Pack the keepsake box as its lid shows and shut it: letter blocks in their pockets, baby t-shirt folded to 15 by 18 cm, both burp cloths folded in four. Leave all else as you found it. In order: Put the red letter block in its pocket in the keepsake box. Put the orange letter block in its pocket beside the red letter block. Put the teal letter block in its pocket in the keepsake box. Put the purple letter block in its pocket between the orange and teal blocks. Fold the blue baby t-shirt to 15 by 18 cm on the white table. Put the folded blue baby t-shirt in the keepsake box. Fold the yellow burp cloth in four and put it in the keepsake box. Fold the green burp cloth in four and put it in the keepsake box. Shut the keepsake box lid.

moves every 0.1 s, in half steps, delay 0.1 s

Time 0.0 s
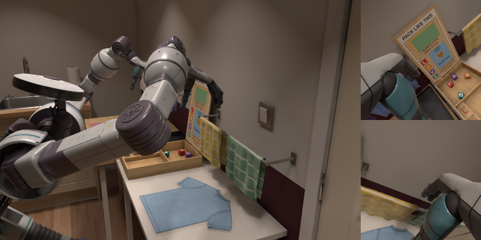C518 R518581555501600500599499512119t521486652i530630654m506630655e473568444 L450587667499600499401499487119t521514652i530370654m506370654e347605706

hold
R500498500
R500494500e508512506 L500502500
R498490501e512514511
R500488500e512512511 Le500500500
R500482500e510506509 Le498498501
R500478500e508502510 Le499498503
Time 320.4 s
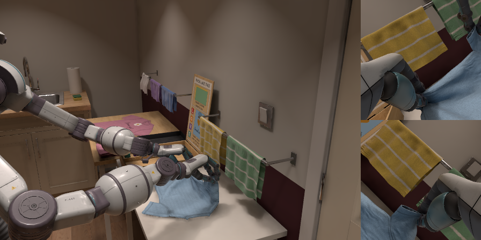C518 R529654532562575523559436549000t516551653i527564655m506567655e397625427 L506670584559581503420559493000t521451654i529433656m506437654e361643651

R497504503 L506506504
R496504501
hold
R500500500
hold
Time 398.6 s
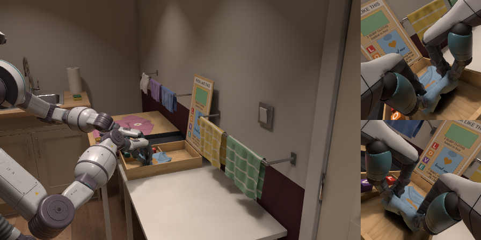C518 R452666603524593528573464558000t522546654i525567655m505561655e393649462 L443667623536593495407536497000t522456654i529435656m506438654e302629689

R492502496 L493502498
hold
R500500500
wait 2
R497500499 L496500499499500503500
R493502498499500503500 L493502498498500505500
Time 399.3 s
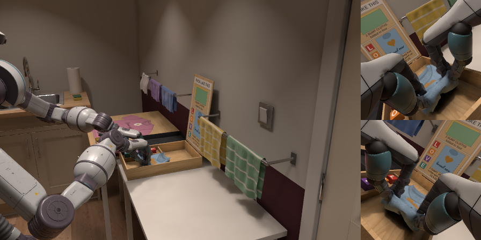C518 R451666602522594527574466558000t522546654i525567655m505561655e392649462 L442667623535593494406535497000t522456654i529435656m506438654e301628689

R488504496498500507500 L488504496498500507500
R485504494496500508500 L485504494498500507500
R487504492496500508500 L485506494498500507500
R485506494497500510500 L485506494496502508500
R487508494497502510500e506494498 L485506494497502510500
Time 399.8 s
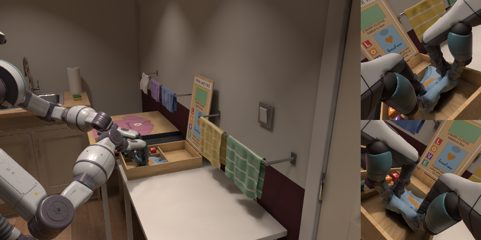C518 R448667602518595525575470559000t522546654i525567655m505561655e392649461 L439668621531595493405530496000t522456654i529435656m506438654e301627690

R488508496497500510500 L486506496497500510500
R490506495496500508500 L489506498497500510500
R490506495496500508500 L490506497496500508500
R490504497498500505500 L493504498498500505500
R495504498499500504500 L493504498499500504500
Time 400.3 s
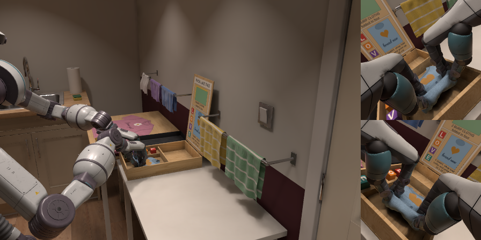C518 R444669600510597522578478559000t522546654i525567655m505561655e393648461 L435670620523597489403522496000t522456654i529435655m506438654e302625691

R497502499
hold
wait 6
Rt503530488m502491494 Li499522490
Rt501519492i504487494m501499496 Lt501480493i500512495m500501498
Rt500501497i504505499m500511498 Lt499498498i499492500m500488500
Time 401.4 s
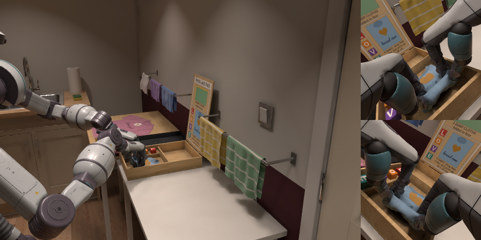C518 R443670600508597522578480559000t522546654i525567655m505561655e393648461 L434670620521597489402520496000t523456654i530435656m506438654e302625691

Rt499489500i503515501m500519500 Lt498509499i498489498m500485500
Rt498486501i501515500m500519501 Lt499513500i499483500m500485500
Rt498486501i501511499m501514501 Lt499513500i500485499m500488500
Rt499495500i501503499m500504500 Lt500505500i500492500m500494500
Ri500499500 Lt501500500i500499499
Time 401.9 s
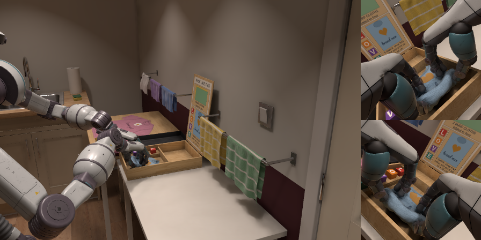C518 R443670600508597522578480559028t521534653i530583655m506583654e393648461 L434670620521597489402520496027t521466653i530419655m506419654e302624691

Lt500499500i500501500
Rt500501500m500499500 Lt500495500
Lt500492499i500502500m500501500
Lt501489498i500505499m500502500
Lt501491498i500505499m500503499
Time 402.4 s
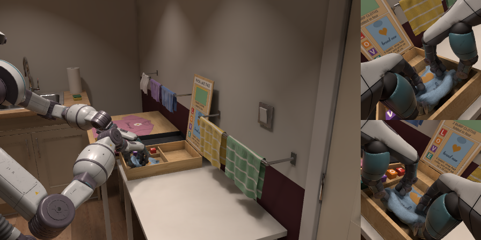C518 R443670600508597522578480559028t521533653i530582655m506583654e393648461 L434670620521597489402520496023t521462652i530418654m506417654e302624691

R500498500 L500498500t500496499i500503499
R500494500 L500494500t500501500i500499500m500501500
R498488501 L500490500t500504501i500498501
R497484499 L497486499t500504501i500497501m500499501
R497480499 L496478499t499509502i500497501m500498501e503484509
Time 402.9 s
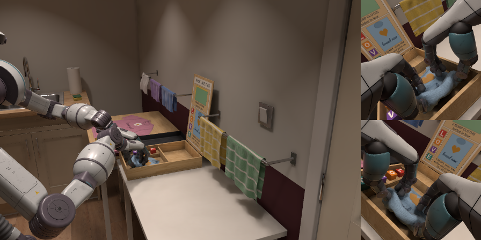C518 R443668600508597522578480559028t521533653i530582655m506582654e394648461 L434669620521597489402520496018t522458652i530420654m506420654e302624692

R495474498 L496472499e503480509
R495466498499500498500 L495466498499500498500e501482508
R497456497501500496500 L495458498501500497500e501482508
R499452492 L497452497501500497500e505484509
R506442485502500495500 L502442493502500495500e511486507
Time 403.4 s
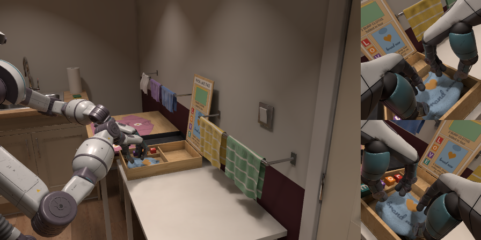C518 R442659599510597522577478559028t521533653i530582655m506582654e396646461 L433660619522597490402522496028t521466653i530418654m506418655e302620694

R512442475 L509442484502500495500e520496502
R520442466501500496500 L515442476501500496500
R528446452501500496500 L522446465501500496500
R530456445503500497500 L527454455
R533464438503500497500e501472442 L532464446502500495500
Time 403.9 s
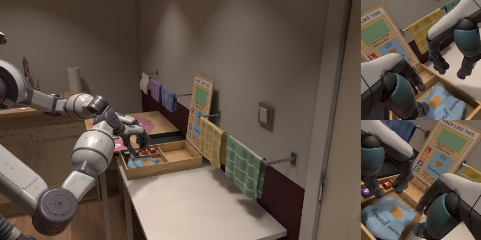C518 R447645590514596524577474559028t521533653i530582655m506582654e399639455 L436645613526596491404526496028t521466653i530418655m506418655e309620693

R536472434501500496500e499472437 L533474444
R540482431e495474438 L533484442
R536488434500500500500e490478442 L532488445
R530492445e490482453 L525490457
R522494460e493486467 L518494473
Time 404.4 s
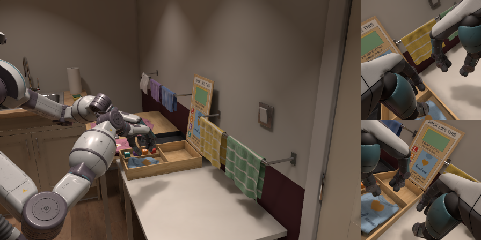C518 R457639573516596525576472559028t521533653i530582655m506582654e398633439 L445640599528596491404528496028t521466653i530418655m506418655e326631683

R511498482 L508498487
hold
hold
R498502501
hold
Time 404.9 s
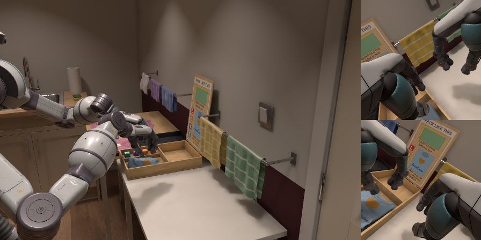C518 R459638569516596525576472559028t521533653i530582655m506582654e397631435 L446639597528596492404528496028t521466653i530418655m506418655e331633680

hold
hold
hold
R514490493501502497500t500498500i500502499m500502500 L514490497501498497500t500501500i500499500m500499500
R533480484502504495500t500495500i500506499m500506500 L530478494502496495500t500505500i500495500m500495500
R553466477504508492500t500495500i500506500 L547466490504492492500t500506500i500494500m500494500
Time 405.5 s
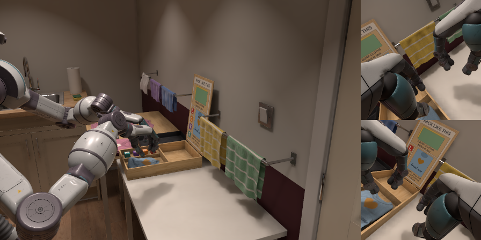C518 R460637568518595525576471558030t521532653i530583654m506583654e397631435 L448638596530595492404529495029t521467653i530417655m506417655e332634679

R565460473503510490500 L557460488503490490500
R569454472503510490500 L563456487503490490500
R568454470503510490500e512476492 L562456489505490490500
R568454470504510488500e512476492 L562454489504490488500
R570456471504510488500 L562454489504490488500e560492466
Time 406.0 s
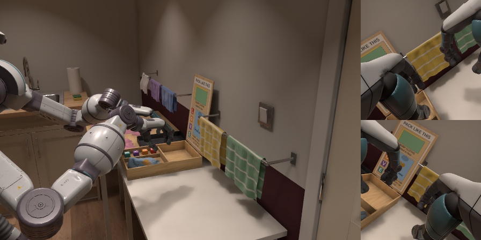C518 R478626561527593526578463550039t521528653i530588655m506588654e400626433 L464627594537593498408537489040t521472653i530412655m506412655e347636670

R569458474505508490500 L564456488505492490500
R572458477503508490500 L567458492505492490500
R576458480504510488500 L570460495502492489500
R575460484504510488500 L571460497502492489500
R576462486505508490500 L571462497502492489500e550484466
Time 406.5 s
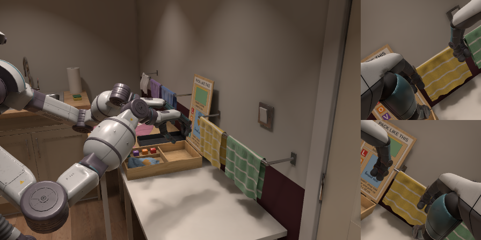C518 R497614555538589527578454542039t521528653i530588655m506588654e404621434 L482615592546589504413546483040t521472653i530412655m506412655e362633660

R578462488505508490500 L571462498504492488500e548480468
R580470491504508488500 L575468502504492488500e544482468
R582476497504508488500 L579474507502492489500e539484467
R583484507 L581484514501496491500e533484474
R582496516502502493500 L581494520502498493500e527484480
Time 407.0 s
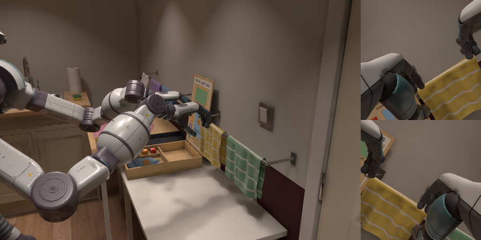C518 R519606553547584527577446535039t521528653i530588655m506588654e409617441 L503606592553584510419554478040t521472653i530412655m506412655e375629651

R574504523 L574504523502500493500e520488485
R560510521501500496500 L561508523e515492488
R546506518502500495500 L545508518e510494492
R532506512 L532504512501500496500e507496495
R515502507 L517502505
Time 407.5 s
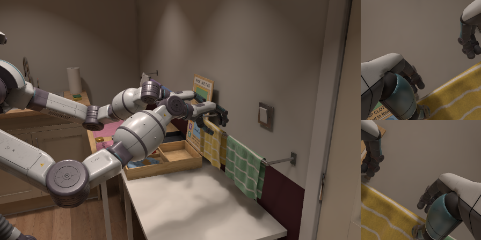C518 R536607558549582528575443535039t521528653i530588655m506588654e414614452 L519607597555583511420556478040t521472653i530412655m506412655e381625647

hold
hold
hold
hold
hold
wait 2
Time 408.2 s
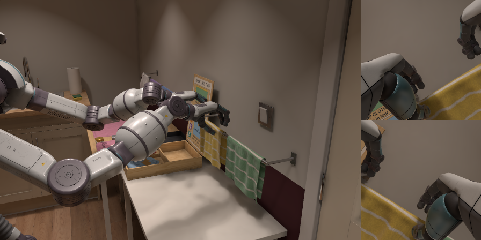C518 R537607558550582528574443534039t521528653i530588655m506588654e415614454 L520608598557582511421558478040t521472653i530412655m506412655e381625646

hold
R508512504 L508510504
R517524507 L515522507
R520530508 L520532508
R520528508 L520530508
R519528506 L519528506
R517526505 L517524505
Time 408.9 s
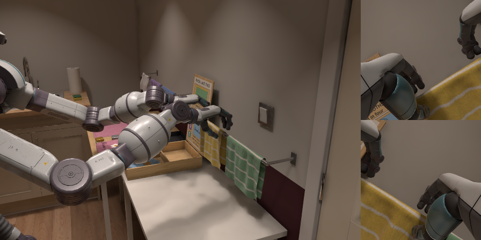C518 R540612560550582528575443534039t521528653i530588655m506588654e415615457 L524613599556582511421557478040t521472653i530412655m506412655e381626645

R510516503 L510516503
hold
L500500500
hold
hold
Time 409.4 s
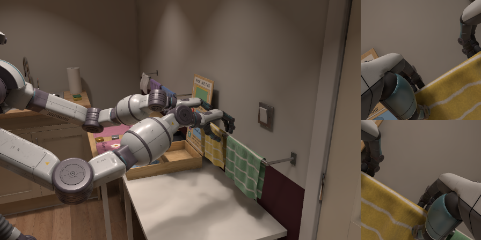C518 R543616561550582528574443534039t521528653i530588655m506588654e415615459 L526616600557582511421558478040t521472653i530412655m506412655e381627644

hold
Rt501502500i500499500m500499500 Lt501497500i500501500m500501500
Rt501505500i500495500m500496500 Lt501494500i500504500m500505500
Rt500505500m500495500 Lt500494500i500505500
Rt500504500i500495500m500495500 Lt500495500i500505500m500505500
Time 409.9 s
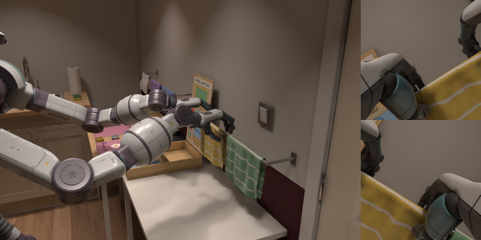C518 R543616561550582528574443534036t521530653i530587655m506587654e415615459 L526617600557582511421558478036t521469653i530413655m506413655e381627644

Rt500504500i500495500m500495500 Lt500496500i500505500m500505500
Ri500495500m500495500 Lt500496500i500505500m500505500
Rt500503500i500494500m500495500 Lt500496500i500505500m500505500
Rt500504500i500494500m500495500 Lt500496500i500505500m500505500
Rt500504500i500494500m500495500 Lt500496500i500505500m500505500
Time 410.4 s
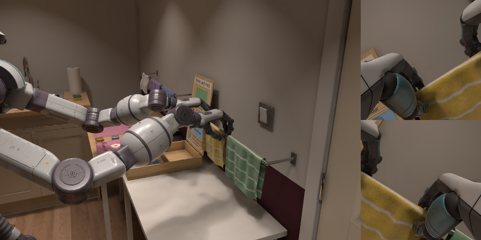C518 R543616561550582528574443534022t522536653i530578655m506579654e415615459 L526616600557582511421558478021t521462653i530421655m506422655e381627644

Rt500504500i500494500m500495500 Lt500495500i500505500m500505500
Rt500504500i500494500m500495500 Lt500495500i500505500m500505500
Rt500504500i500494500m500495500 Lt500495500i500505500m500505500
Rt500504500i500494500m500495500 Lt500495500i500506500m500506500
Rt500505500i500493500m500495500 Lt500494500i500506500m500506500
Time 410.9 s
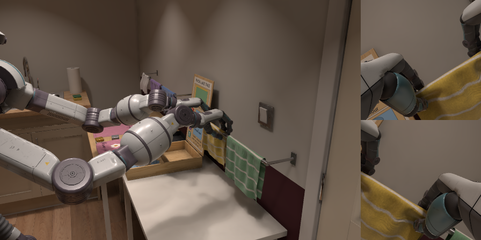C518 R543616561550582528574443534008t522542653i530569655m506571654e415615459 L526616600557582511421558478007t522456654i530429655m506429655e381627644

Rt500505500i500493499m500495500 Lt500498499i500507499m500506499
Rt500506500i500496499m500495500 Li500503499m500506500
Rt500502499i500495498m500495500 Lt500493498i500506498m500501499
Rt500506499i500489497m500499500 Lt500489498i500508498m500501499
Rt500511497i499487496m500499499 Lt501486497i499510497m500502498
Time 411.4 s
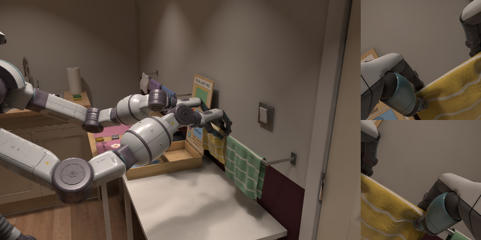C518 R543615561550582528575443534004t522542655i530570657m506564655e415615459 L526616600557582511421558478003t522457654i530431656m506436655e381627644

Rt501514496i499485495m500499498 Lt501486496
Rt501515495i499485495m500498498 Lt501486496i499511496
Rt501514496
Rm500499500
R498502501
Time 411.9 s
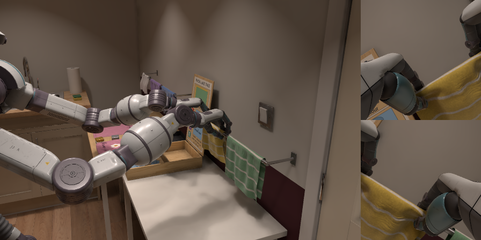C518 R543615561550582528575443534001t522544654i531569657m506562653e415615459 L526617600557582511421558478002t521455654i530431656m506435655e381627644

hold
hold
hold
hold
hold
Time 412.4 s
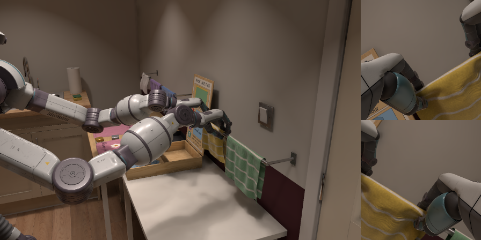C518 R543615561550582528575443534001t522544654i531569657m506562653e415615459 L526617600557582511421558478002t521455654i530431656m506435655e381627644

hold
hold
hold
hold
hold
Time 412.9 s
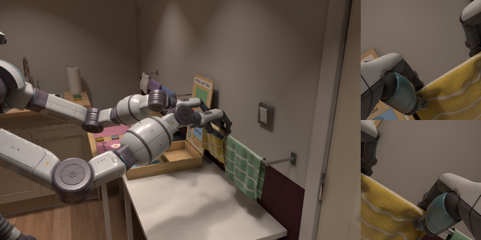C518 R543615561550582528575443534001t522544654i531569657m506562653e415615459 L526617600557582511421558478002t521456654i530431656m506435655e381627644

hold
hold
hold
hold
hold
hold
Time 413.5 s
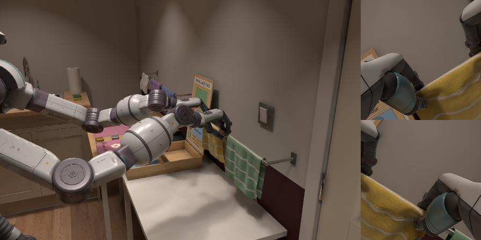C518 R543615561550582528575443534001t522544654i531569657m506562653e415615459 L526617600557582511421558478002t521456654i530431656m506435655e381627644

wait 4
L500498500
R497500499 L500496500
R496498499 L497494499
R496496499
R493496498e501494491 L496492499
R493494498 L495490498
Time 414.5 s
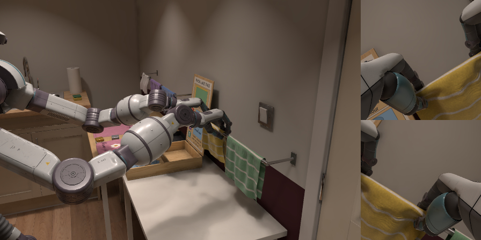C518 R543615561550582528575443534001t522544654i531569657m506562653e415615459 L526616600556582511421557478002t521456654i530431656m506436655e381627644

R491492499 L495488498
R490490497 L493488498
R489488498 L490486497
R489486498 L490484497
L490482495
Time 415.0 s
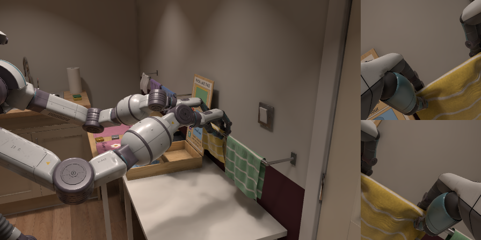C518 R543615561550582528575443534001t522544654i531569657m506562653e415615458 L526616600556582511421557478003t522456654i530431656m506435655e381627644

R486484496 L488482496
R486482496 L488480496
R484482497 L485480494
R483480495 L485478494
R483480495 L485478494
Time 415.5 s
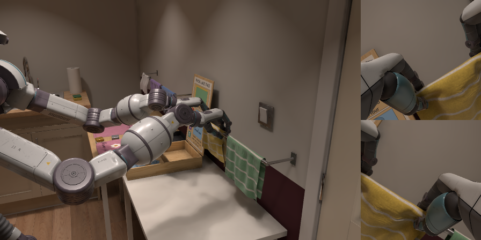C518 R543615560550582528575443534002t522543654i531569657m506561653e415615457 L526616600556582511421557478004t522457655i530431656m506435655e381627644

R483480495 L483476493
R483478495 L483476493
R482478496 L483476493
R482476496 L483474493
R482476496 L482474491
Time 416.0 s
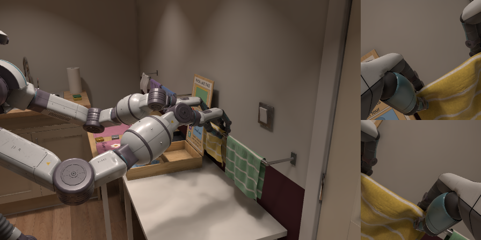C518 R542614560549582528575444534004t522542654i531570657m506563654e415615457 L526615600556582511421557478007t522458655i530430656m505433656e381627644

R481476494 L480472492
R481476494 L480472492
R479474495 L480472492
R479472495 L480472492
R479472495 L480472492
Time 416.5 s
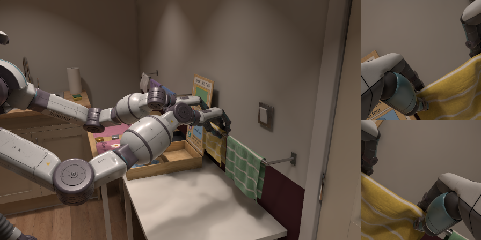C518 R542614560549582528575444534005t522542655i531570657m505565655e415614457 L525614600556582511421557478010t522460655i530429656m505431657e381627645

R478470493 L478472493e501490508
R478470493
R479470495 L480478492
hold
Lt500488497i500505499
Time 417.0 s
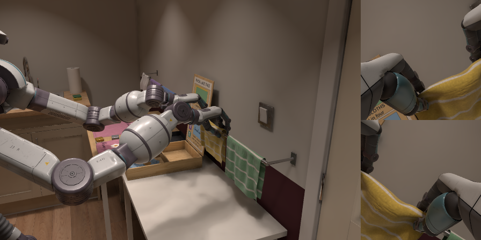C518 R541612560550582528575443534011t522540655i531572657m505571658e415614456 L523610599557582511421558478002t522456654i530435655m505434655e381625646

Lt500488497i500506498
Ri498488496
Lt500487496i500508497m500503499
R504510499
hold
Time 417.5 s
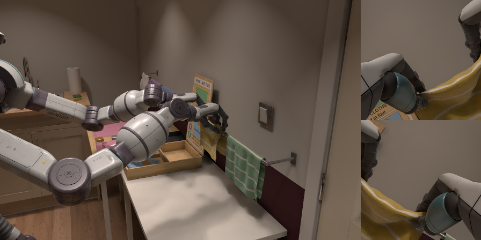C518 R538608559550582529574442534000t521545654i530563655m505567655e415614455 L522610598557582511421558479000t522454654i530434655m506436654e381625646

hold
hold
hold
hold
hold
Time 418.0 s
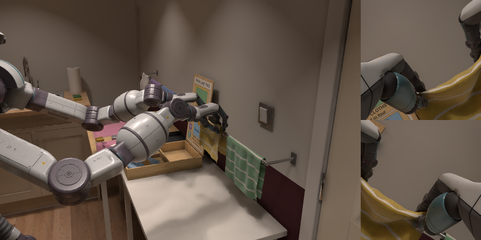C518 R538608559550582529574442534000t521545654i529564655m505567655e415614455 L522610598557582511421558479000t522454654i530434655m505435654e381626646

hold
hold
hold
hold
hold
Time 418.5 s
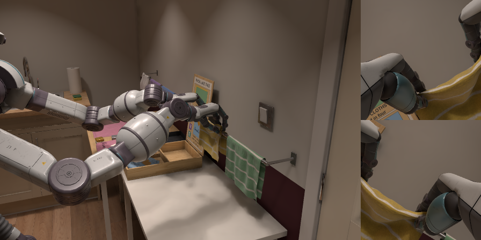C518 R538608559550582529574442534000t521545654i529564655m505567655e415614455 L522610598557582511421558479000t522454654i530434655m505436654e381626646

hold
R497502497 L498496501
R492490494t502520493i500486494m501492496 L490486497t501480493i499512495m501506497
R483476493499500503500t503528490i499480492m501489495 L483472493499500503500t502472489i498518493m501509496
R476464491498500505500t503528489m501490495 L476462491498500505500t502471488i498519492
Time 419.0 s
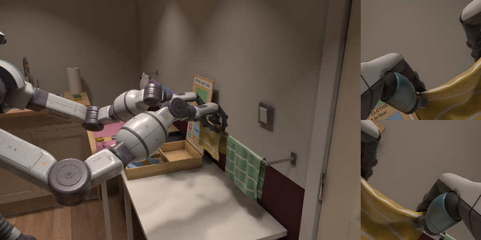C518 R538608559550582528574443534000t521545654i530563655m505566655e415614454 L521609598557582511421558478000t522454654i530434655m505435655e381625646

R473456488498500507500t504528489 L471456491498500507500t503471488m501509496
R471458489498500507500t504528489i495482492 L469460490498500507500t504469487i501520491
R468466488496502508500t505529488m501492496 L471464489498500507500i502521491e507480508
R466470488496502508500 L471470489498502507500
R464472487496502508500i497480491e501480478 L469472490498504507500i493517492m500509495
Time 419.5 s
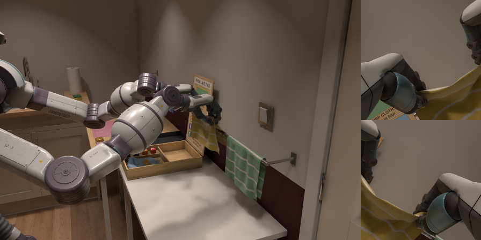C518 R530598556546585526577447535000t519547653i531561655m506563654e416609450 L514599596552585510418553478000t522452653i535437655m506437654e383621647

R461478486496504508500i498480491e499484479 L466480488497506510500i491513494
R459480485497506510500e498488482 L466480488497506510500i493516493
R457484485499508509500e497492484 L467484490497506510500i498519492
R459486485499508509500 L469486490498506507500m502508496
R458490483496506508500 L469488490498506507500
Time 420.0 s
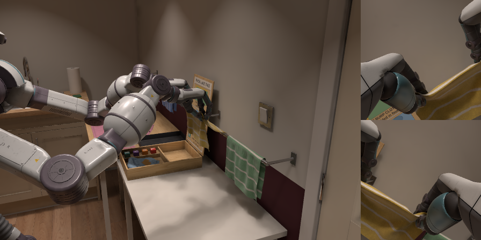C518 R519592552541588523582453532000t519548653i531561655m506563654e415606445 L505593592547588505414547481000t519450653i529436655m505438654e383618650

R456492483496506508500 L466494488499506509500
R454494484496506508500 L469496490499508509500i502521491
R455498486497510510500 L471500491498510507500
R455502486499512509500 L474504492498514507500
R456506488498514507500 L476506491499516509500
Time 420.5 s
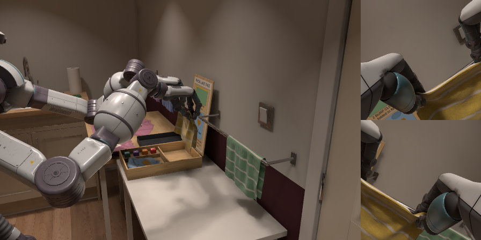C518 R508590548538591519586458529000t519548653i531562655m506563654e414606441 L497591589542591502410542485000t519450653i526434655m506437654e382618652

R456508488498514507500 L478508491501518508500
R456512488498514507500e497500492 L480510490500518506500
R456514488496514508500 L480512492500518506500
R456514488496514508500 L482514489498518507500
R456514490498514507500 L482516489498518507500
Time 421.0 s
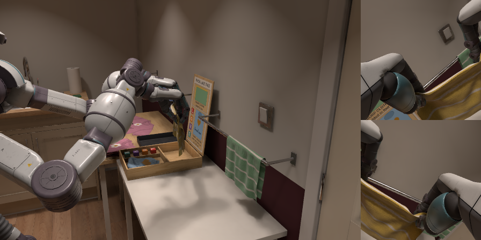C518 R495593544534593513592464516000t519548653i531562655m506563654e412608439 L490594586536593495407536501000t519450653i526434655m506437654e379618655

R458518489498514507500 L484518491500518506500
R458518489498514507500 L486516490500518506500
R457518487498516507500 L485518488500518506500
R459522487498516505500 L485522488500518506500e489500512
R460524489498516505500 L487524488499520504500
